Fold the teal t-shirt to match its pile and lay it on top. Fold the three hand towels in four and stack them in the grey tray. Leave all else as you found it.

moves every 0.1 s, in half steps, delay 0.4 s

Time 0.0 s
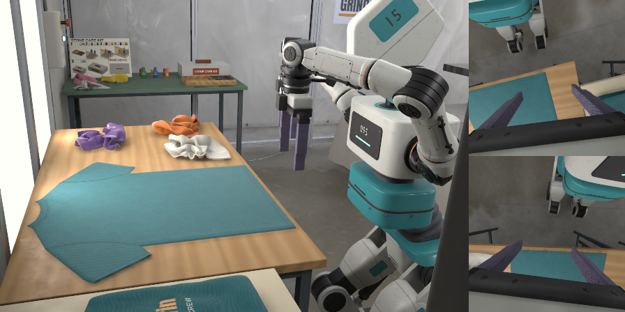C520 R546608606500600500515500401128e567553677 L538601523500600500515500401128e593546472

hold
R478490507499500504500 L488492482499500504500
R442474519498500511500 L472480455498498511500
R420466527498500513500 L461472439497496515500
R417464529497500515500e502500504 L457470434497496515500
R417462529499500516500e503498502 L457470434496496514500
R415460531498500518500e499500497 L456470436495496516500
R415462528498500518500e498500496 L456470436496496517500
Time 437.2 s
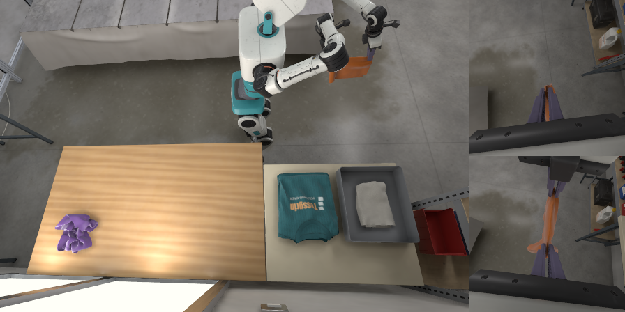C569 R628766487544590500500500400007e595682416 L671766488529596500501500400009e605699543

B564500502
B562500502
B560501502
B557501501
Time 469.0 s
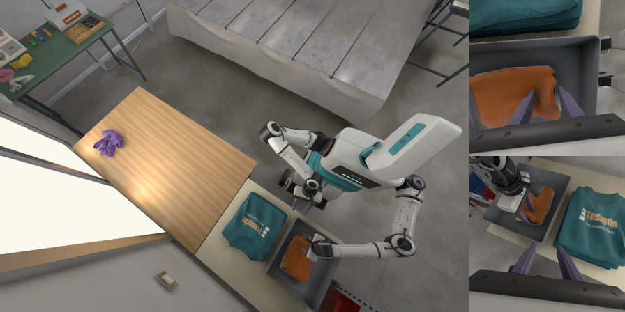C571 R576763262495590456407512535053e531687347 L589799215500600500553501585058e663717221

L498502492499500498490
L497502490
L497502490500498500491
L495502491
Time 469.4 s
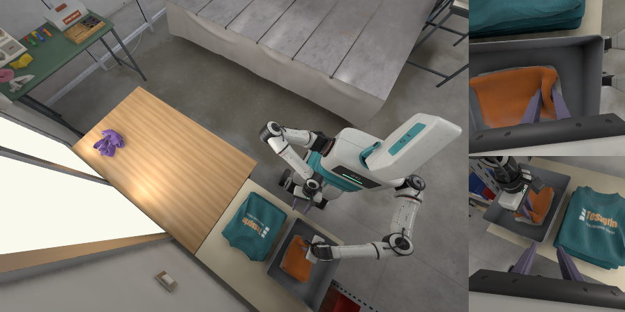C571 R576763262495590456407512535053e531687347 L588799214500600500553500585026e661718222

L497502490498500501494
L497502490498500501494
L497502490500500500495
L498502492500500500495
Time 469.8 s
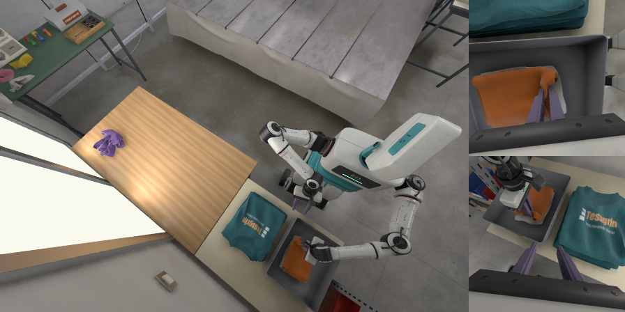C571 R576763262495590456407512535053e531687347 L587799212500600501552499585012e660718223

L501502496499500498495
hold
hold
hold
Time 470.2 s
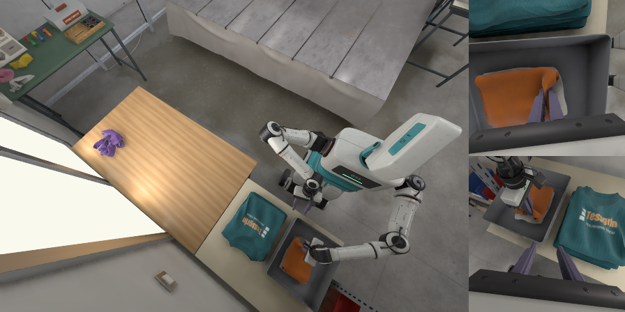C571 R576763262495590456407512535053e531687347 L586799211500600500553500585010e659719223

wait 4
L499492496
L499480496
L498468492
L497458490
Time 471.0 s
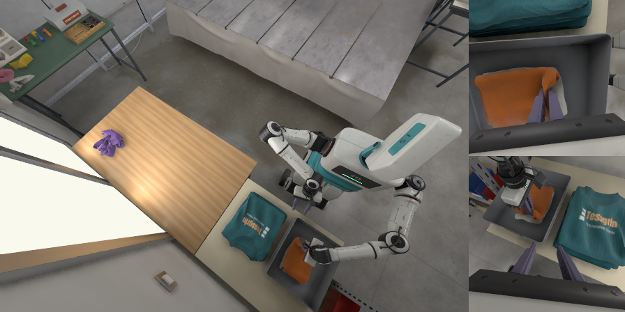C571 R576763262495590456407512535053e531687347 L586799211500600500553499585010e659719224

L494454489
L491456486
L490456482
L489460480
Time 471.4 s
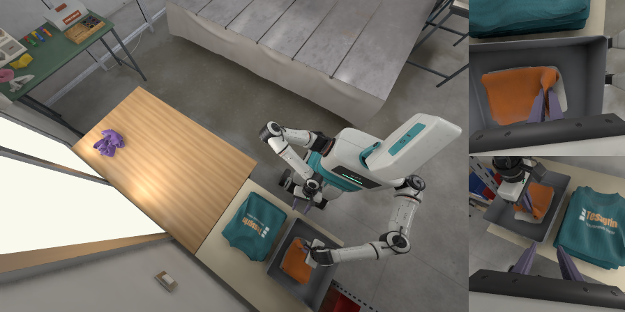C571 R576763262495590456407512535053e531687347 L586792209501600500553500585010e658716224

L490468482498500501500
L493478485
L498488492
hold
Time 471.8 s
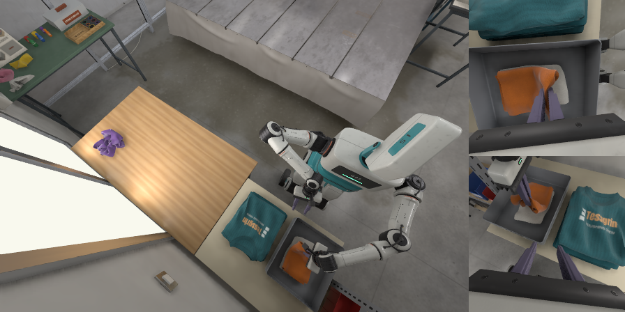C571 R576763262495590456407512535053e531687347 L584783206501600501553499585010e655713227

hold
hold
L505502496499500498500
L515506493496500495500
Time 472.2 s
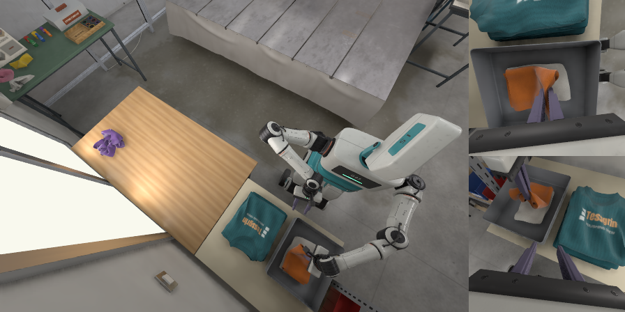C571 R576763262495590456407512535053e531687347 L583780204500600500553500585010e653712228

L523510493495500491500
L527512491493500492500
L527516493493500492500
L526520496495500491500
L523524499496500493500
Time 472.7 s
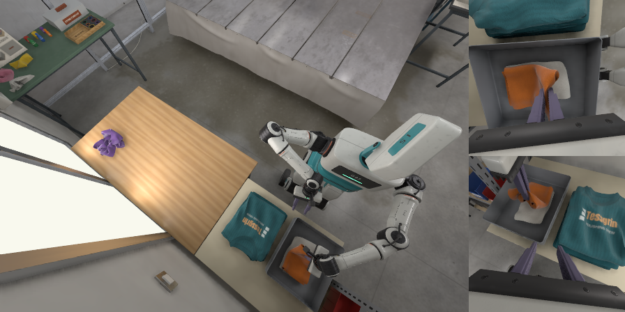C571 R576763262495590456407512535053e531687347 L585781203503600498553500585010e654712228

L520524502496500493500
L516520503
L509514503
L503510503
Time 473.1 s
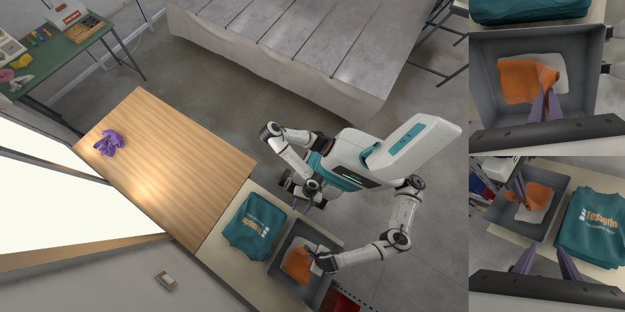C571 R576763262495590456407512535053e531687347 L591785202510599494553500585010e657712226

L499510504
L498512507
L497512509
L493512511
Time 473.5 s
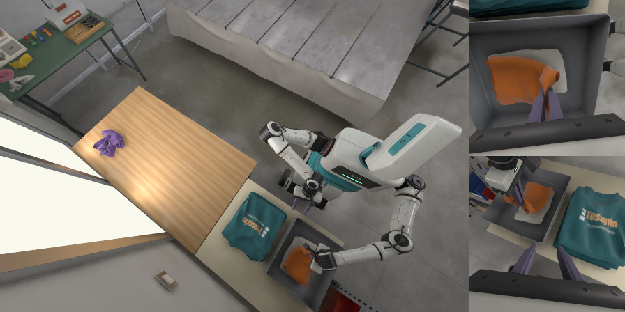C571 R576763262495590456407512535053e531687347 L593789202512599493552500585010e658713225

L491512511501500502500
L489512512501500504500e494500502
L487510511504500505500
L487508513504500505500
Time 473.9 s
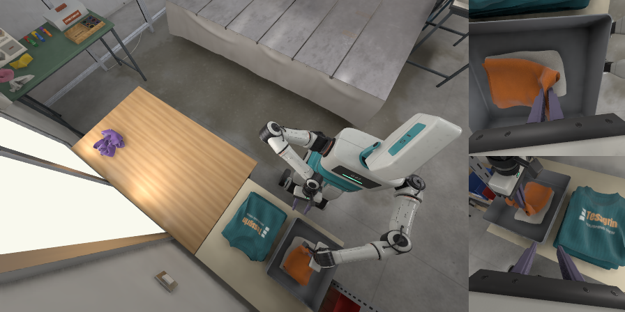C571 R576763262495590456407512535053e531687347 L593791204512599493553500585010e658714225

L485510513504500505500
L487510513504500505500
L485510513504500507500
L485510513504500507500
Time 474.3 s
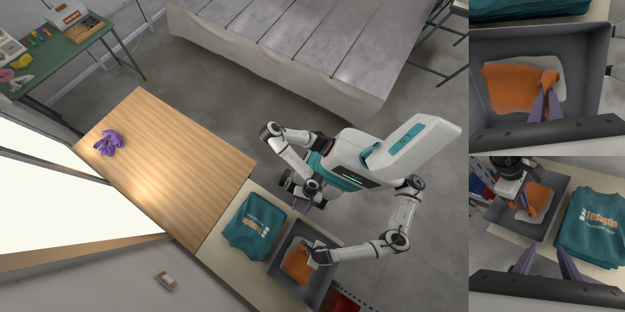C571 R576763262495590456407512535053e531687347 L590793207509599495552500585010e657715225

L487510513504500507500
L489508512504500507500
L492506507504500507500
L495504504
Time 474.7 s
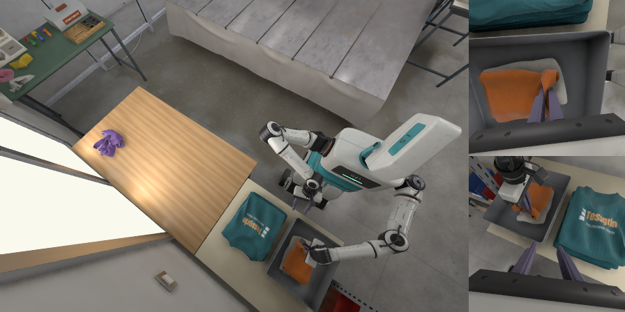C571 R576763262495590456407512535053e531687347 L587796210504600498552500585010e657717225

hold
hold
hold
L504500505500502500510
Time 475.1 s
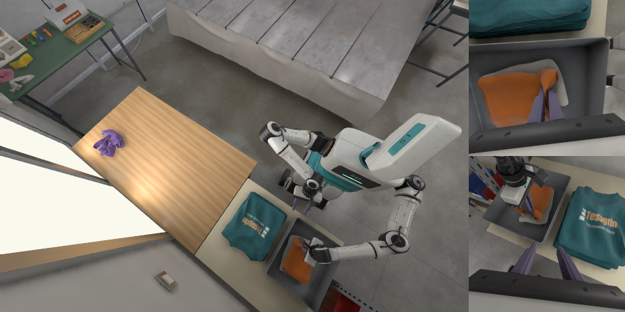C571 R576763262495590456407512535053e531687347 L585797211500600500552500585010e658717224

L508498510500502500519
L508498512500500500500
L508500512500500500533
L508500512
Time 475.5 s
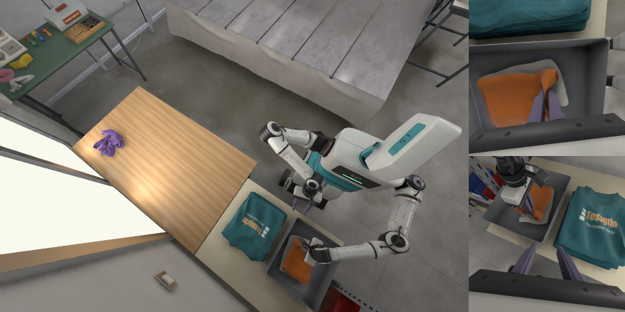C571 R576763262495590456407512535053e531687347 L585797212500600500552500585010e658718224

L508498510500500500526
L508498510
L508498510
L501498508
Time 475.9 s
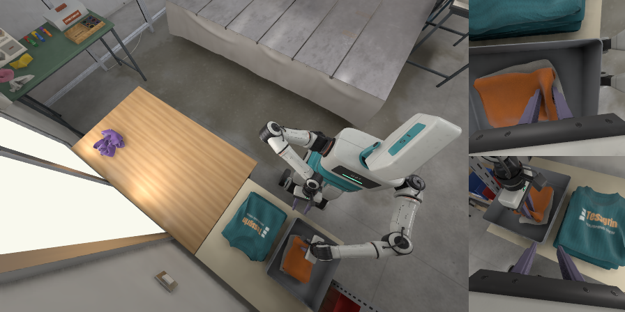C571 R576763262495590456407512535053e531687347 L587797214500600500553500585041e660716223

L494496506
L488498508
L485500511
L483504512
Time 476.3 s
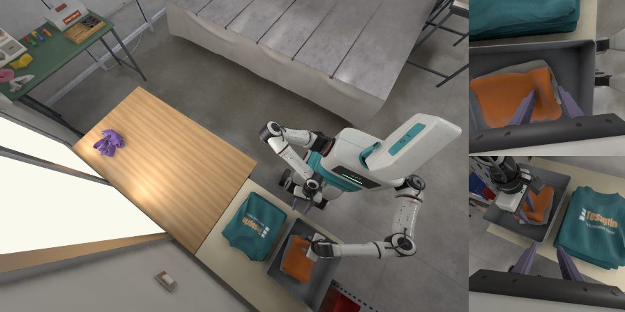C571 R576763262495590456407512535053e531687347 L588796217500600500553500585057e662715222

L484506509
L487512506
L491516505
L495516504
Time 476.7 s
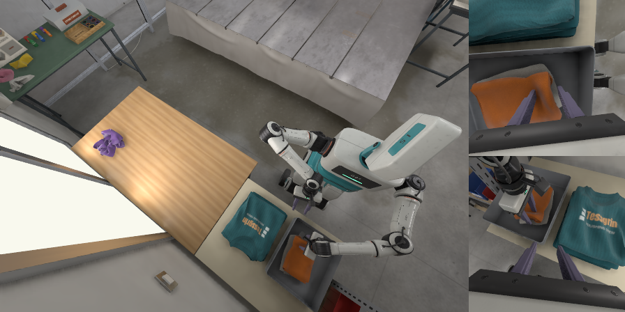C571 R576763262495590456407512535053e531687347 L586796219500600500553500585057e660715223

L497512503
hold
hold
L498502501
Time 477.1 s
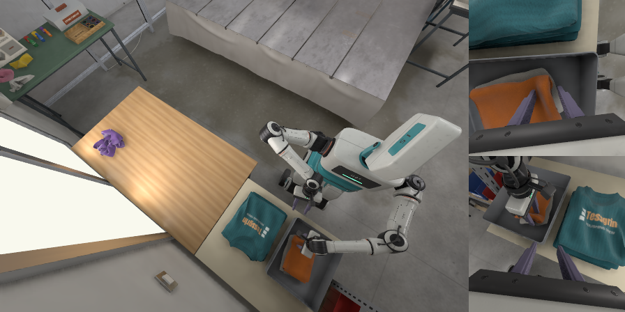C571 R576763262495590456407512535053e531687347 L583799220500600500553500585057e657718225

hold
L498502501500500500493
L497502499
L496500495502500499485
L496500493
L496502493501500502477
L496502493
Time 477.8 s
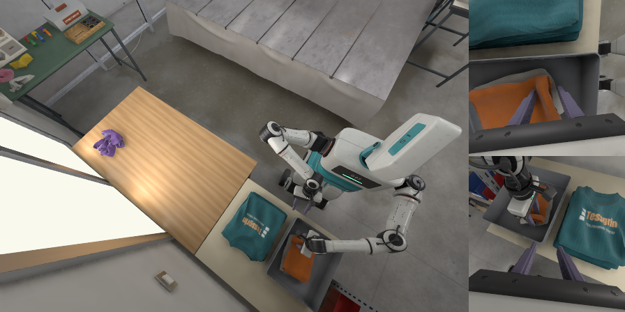C571 R576763262495590456407512535053e531687347 L583800220500600499552500585057e656718226

L496500493500500500490
L496500493
L496502493500500500492
L495502491
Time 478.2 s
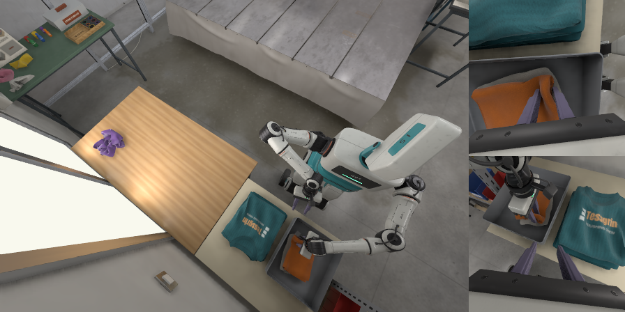C571 R576763262495590456407512535053e531687347 L582800219500600500552500585034e656719226

L495502491500500500490
L498500492
L498500492500500500494
L495500491500500500494
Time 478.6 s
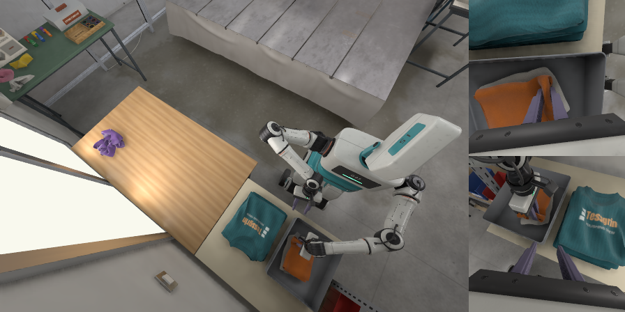C571 R576763262495590456407512535053e531687347 L581799218500600500553500585020e654719227

L496502493500500500495
L496502495498500501495
L499502498498500501495
hold
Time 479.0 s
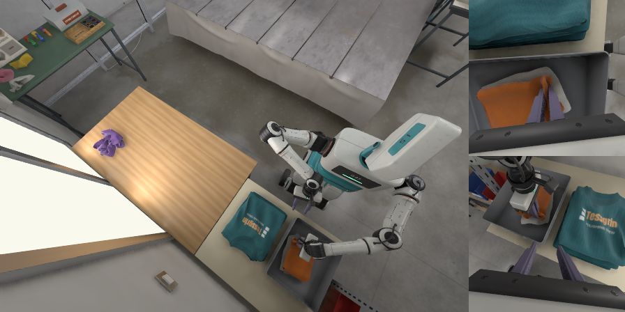C571 R576763262495590456407512535053e531687347 L580799216500600500553500585011e653720228

L499500498
L499492498499500498500
L501480496498500494500
L502468493495500491500
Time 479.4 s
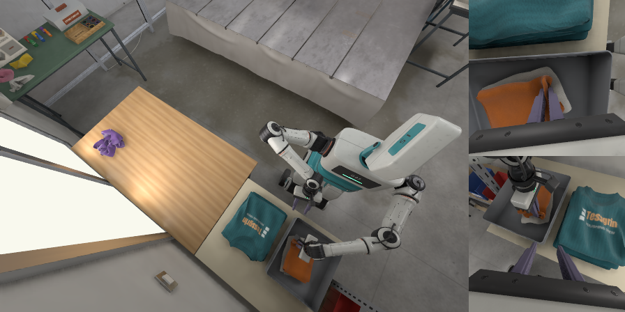C571 R576763262495590456407512535053e531687347 L580799215500600500553500585010e653720228

L501460491492500490500
L499456485492500490500
L499456484492500488500
L499458484492500488500
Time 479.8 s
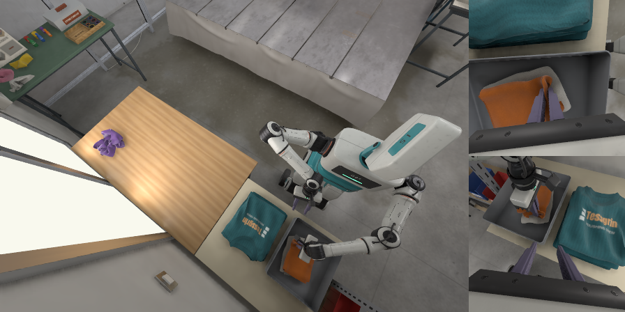C571 R576763262495590456407512535053e531687347 L580797214502600499553500585010e652719229

L498468486493500492500
hold
L499498498499500498500
hold
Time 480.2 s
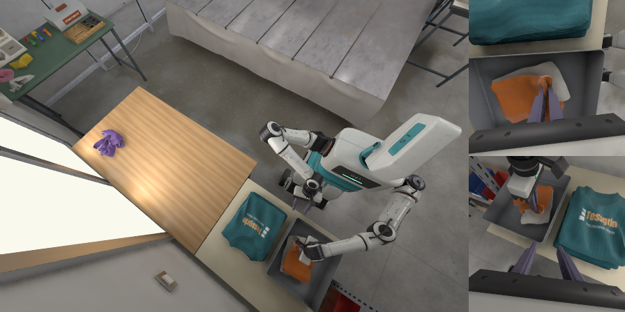C571 R576763262495590456407512535053e531687347 L580787211511599494553500585010e643716238

hold
hold
hold
L501504502501500502500
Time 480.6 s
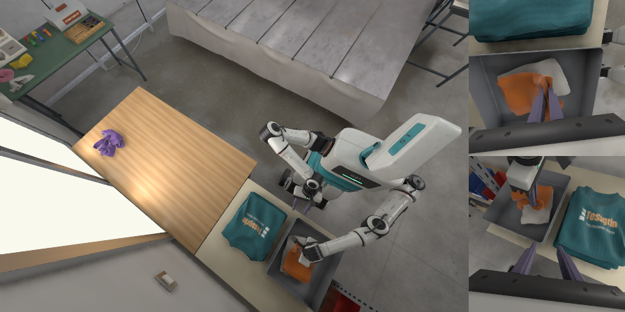C571 R576763262495590456407512535053e531687347 L579784210514599492552500585010e641716241

L500510506502500506500
L501516508505498509500
L501520510508498510500
L501524510508498510500
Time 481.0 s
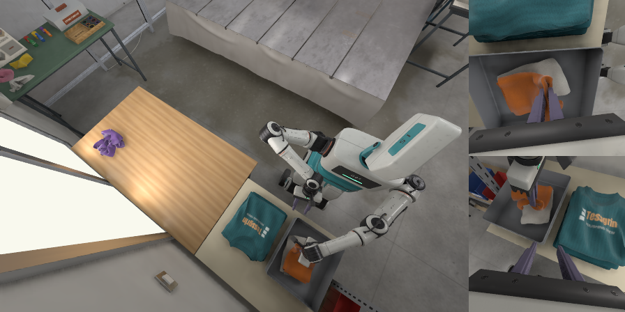C571 R576763262495590456407512535053e531687347 L579784210513599492552500585010e642716240

L500522513505498509500
L500522513504498505500
L499522511503498503500
L499522511501498504500
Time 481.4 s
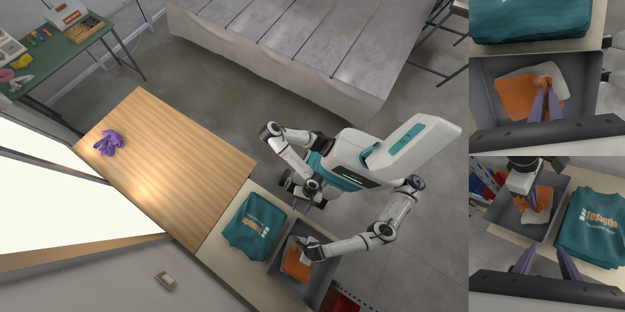C571 R576763262495590456407512535053e531687347 L580788212507600496552500586010e646715234

L499522511501498504500
L497522511501498504500
L497520511503496503500
L497516509
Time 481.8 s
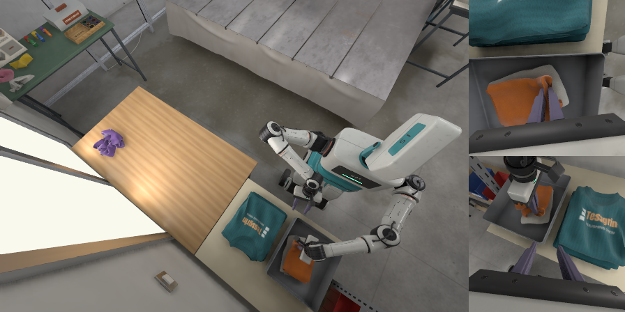C571 R576763262495590456407512535053e531687347 L579793214503600498550500586010e650717231

L498512507501498502510
L501506508
L505502509500500500514
L506500513
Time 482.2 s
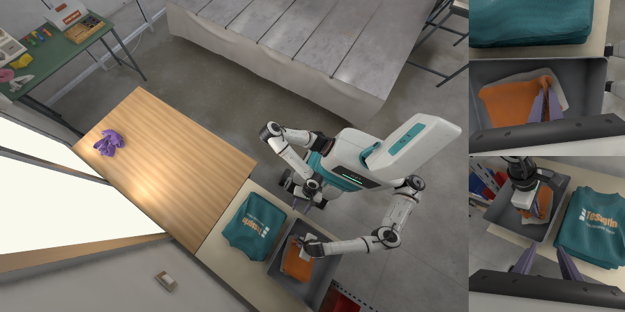C571 R576763262495590456407512535053e531687347 L579797217501600500549500587010e652719229

L506500513500498500526
L506498511
L507498508502500499511
L508498510
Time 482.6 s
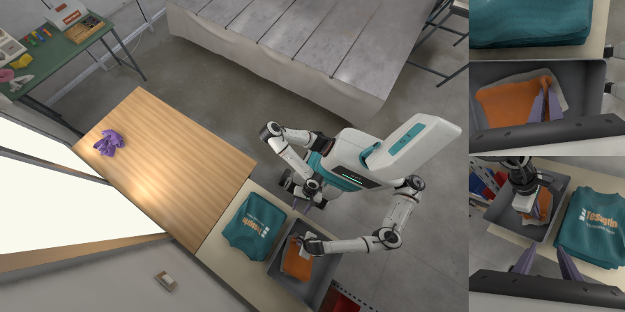C571 R576763262495590456407512535053e531687347 L580798219500600499548501587016e653719228

L506500511500500500512
L506500511
L508498510e505490496
L509494514e510482497
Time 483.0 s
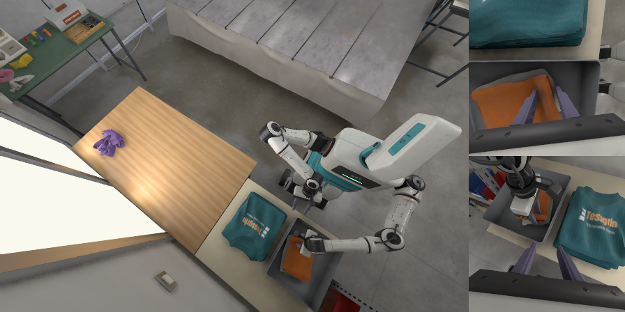C571 R576763262495590456407512535053e531687347 L581798221500600500548500588047e655718227

R500502500 L510486518e511480496
L509468516e513476496
L508452512500496500500e513472496
L506446504499492503500
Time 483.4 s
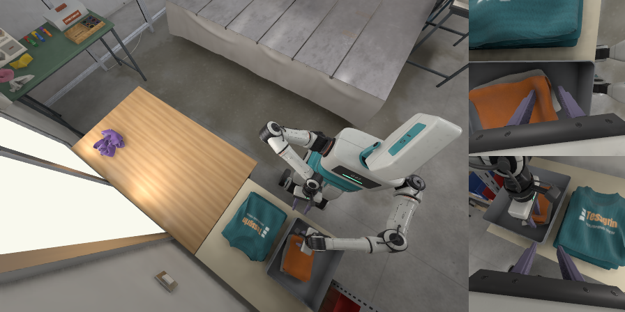C571 R576763262495590456407512535053e531687347 L583797224500600499548501588059e656715226

L506446500497490503500
L505444496494484502500
L504444494495478504500
L504450492495474504500
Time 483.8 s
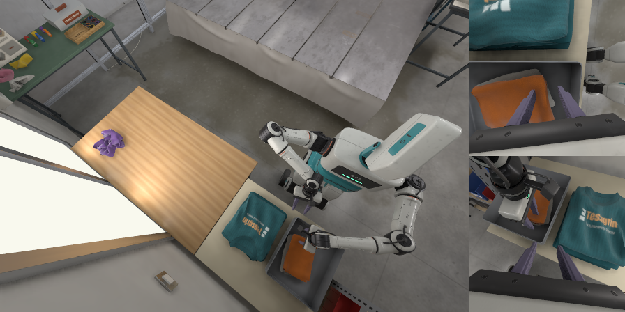C571 R576763262495590456407512535053e531687347 L584790226499600499546501589059e658711225

L503456491495472504497
L501462491496470506497
L499466490496470506500
L499472490496470506500
